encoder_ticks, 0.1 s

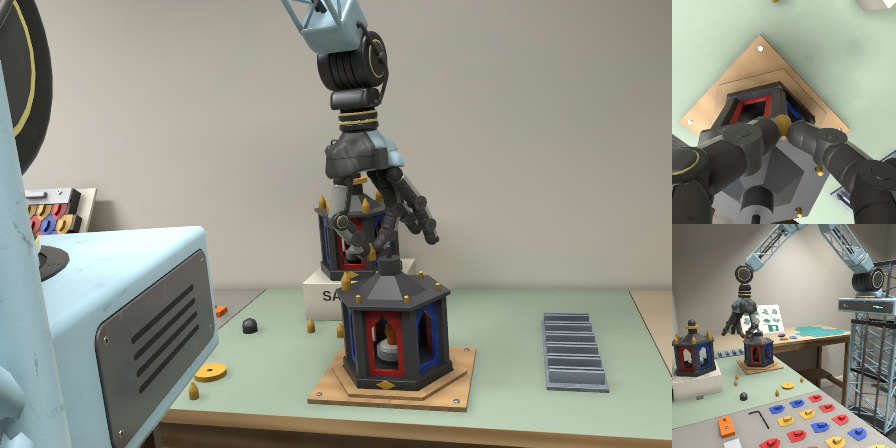R joints 4 47 -13 91 13 43 33, 781 -169 189, 2 -2 -100, 56 -82 3, 5, tips 0 -16 176, 30 106 171, 0 12 178, -30 95 176. Torso joints 676. Camera -205 -253 423, 97 13 -20, 12 -99 -8
2092,2578,1899,3084,2192,2534,2428,5,0,-16,176,30,106,171,0,12,178,-30,95,176,676

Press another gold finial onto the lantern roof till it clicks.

2099,2558,1896,3111,2188,2531,2418,0,0,-7,172,30,108,170,0,-1,172,-30,95,176,675
